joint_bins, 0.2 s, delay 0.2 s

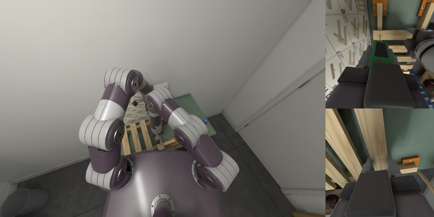R joints -41 64 5 108 -5 2 27, 324 42 62, 1 0 -100, 33 -94 0, 44. L joints -14 32 29 87 0 33 -67, 458 89 211, -1 0 -100, -99 -15 1, 46. Torso joints 858. Base. Camera 10 0 903, 56 0 -83, 0 -100 0

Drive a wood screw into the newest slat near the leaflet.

128 128 128 128 128 128 128 93 128 129 128 128 128 127 128 99 128 128 128 128
